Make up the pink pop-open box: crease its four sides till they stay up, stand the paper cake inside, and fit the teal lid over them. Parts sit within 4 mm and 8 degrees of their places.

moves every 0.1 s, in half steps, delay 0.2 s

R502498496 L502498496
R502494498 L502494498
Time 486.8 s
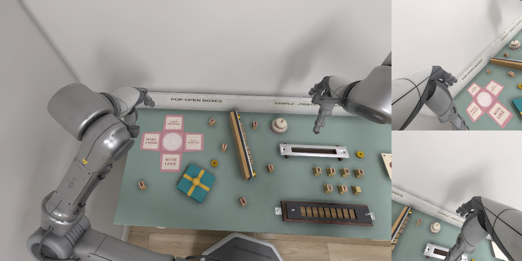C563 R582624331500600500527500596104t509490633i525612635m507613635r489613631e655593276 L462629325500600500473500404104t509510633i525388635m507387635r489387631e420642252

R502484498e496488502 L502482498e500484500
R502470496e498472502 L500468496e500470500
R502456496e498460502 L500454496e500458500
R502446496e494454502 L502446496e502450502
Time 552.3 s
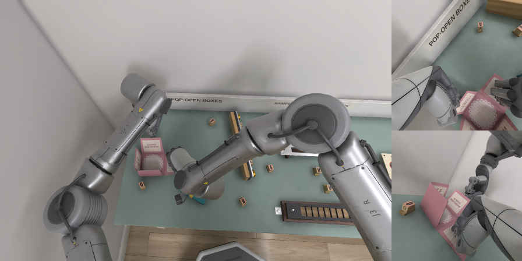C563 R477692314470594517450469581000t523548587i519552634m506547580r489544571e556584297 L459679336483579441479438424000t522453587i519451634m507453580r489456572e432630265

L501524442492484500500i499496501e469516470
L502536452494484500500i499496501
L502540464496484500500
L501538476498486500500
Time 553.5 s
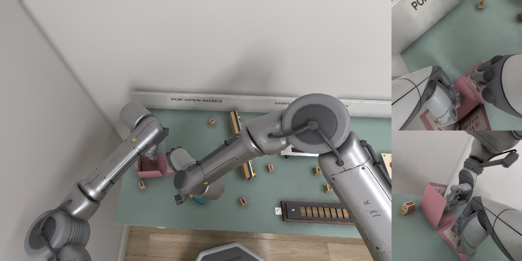C563 R477692314470594517450470581000t523548587i519551634m506547580r489544571e556584297 L460691317497574433497433426000t522453587i519451634m507453580r489456572e420639252

Ri500501500 Li499493502
R502498498500500500500 L504500498
hold
Ri500499500
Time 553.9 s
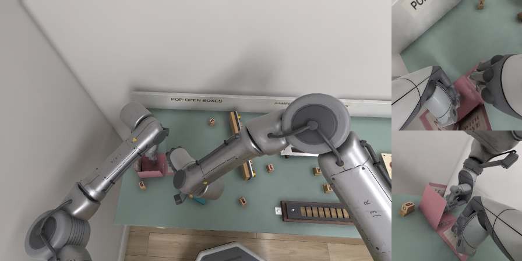C563 R477692314470594517451470582000t523548587i519551634m506547580r489544571e555584297 L460691317497574433497433426000t522453587i519452633m507453580r489456572e421639252

Ri500498500 Li498492502
Ri500499500
Ri500501500
L502492500500502500500i498491503
L500478504500506500500
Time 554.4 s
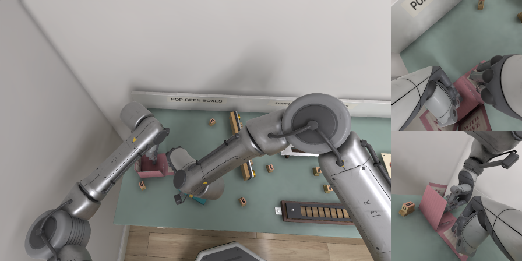C563 R477692314470594517451470582000t523548587i519550634m506547580r489544571e556583297 L460691317497574433497433426000t522453587i519452633m507453580r489456572e421639252

L501462510500510500500i498490503
R502496498i500502501 L503452518500512500500i499495501
R502492498 L505450528502514500500i500501500
R502490498e496494496 L502458536504514500500i500502500
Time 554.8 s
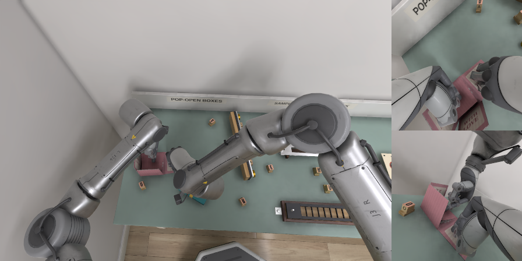C563 R477692314470594517451470582000t522547587i519549634m506547580r489544571e556583297 L460688318495574433494433426000t522453587i518445636m507453580r489456572e421637253

R502490500e496492496 L502468540504514500500i501505499
R502490498 L502478540504512500500i501505498
R502490498 L502482540506510500500
R504490498 L502482538506508500500
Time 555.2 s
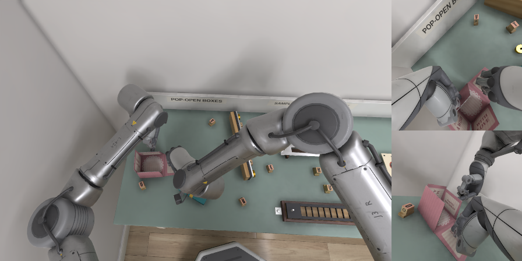C563 R477690314470594517450470581000t523548587i519551634m506547580r489544571e555582296 L460679325488575435486434426000t522453587i518444636m507453580r489456572e425632259

R502490498496504500500 L502484530502504500500i500503499
R502490498492514502500 L503488516498496500500
R500486500488522501500 L502490504494488500500
R500480500484528501500 L502488502492484500500
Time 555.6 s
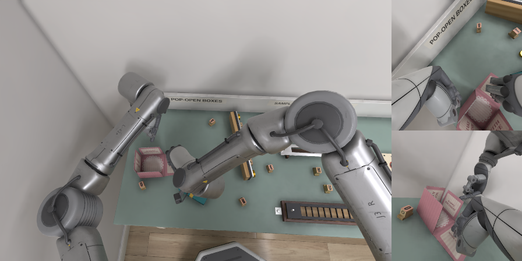C563 R477689314471594516451471582000t523548587i519551634m506547580r489544571e555580296 L459676334485577438482436425000t522453587i519449634m507453580r489456572e431628264

R500476500482532503500 L502486502492482498500i500499500
R502476500480534503500 L504486502492482498500
R506478500480532501500 L504486502490482499500i500500501e523482517
R506478500480532501500 L504486502490482499500e521474517
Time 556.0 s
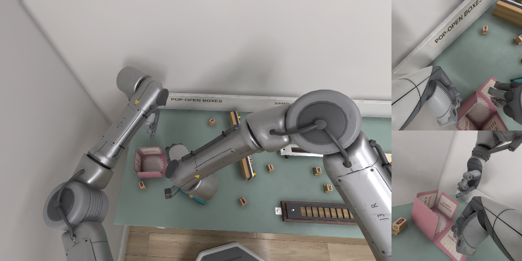C563 R476685314472595511469480593000t523548587i519551634m506547580r489544571e555578295 L460674335493574433489432427000t522453587i519451633m507453580r489456572e434627266

R510482505480532503500 L502486502490482497500e519474513
R516488507480532503500 L502486502492482498500i500500501e521484515
R520494509482532501500 L502488500492482500500i500499501e521486515
R520500509482532501500 L504488500490482499500i499498501e525484515
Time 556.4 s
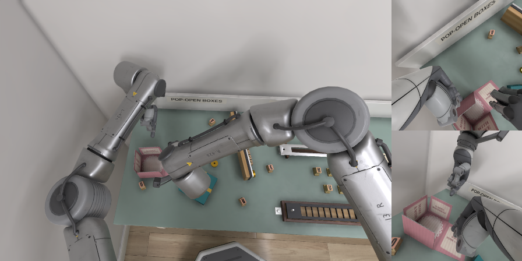C563 R477682315472596504492493599000t523548587i519551634m506547580r489544571e556576295 L460671335503569427497427431000t522453587i519451634m507453580r489456572e437622269

R520504507480532503500 L504486496490482497500e519478513
R520506509480532503500 L504488494490482497500e517482511
R520506509480532503500 L502488492492482498500
R520508507480532501500 L503494486490482497500i500499500
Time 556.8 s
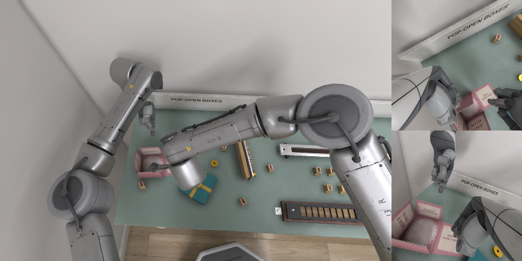C563 R481682316471596497516507598000t523548587i519551634m506547580r489544571e559578297 L461669336514563424505423437000t522453587i519449634m507453580r489456572e439619271

R520508507482532501500 L501496484490482499500e504488504
R520508507482532501500 L503500484490482499500e502486500
R520508509482534503500 L501500484492482498500i500498501
R520508509480534503500 L501502484492482498500
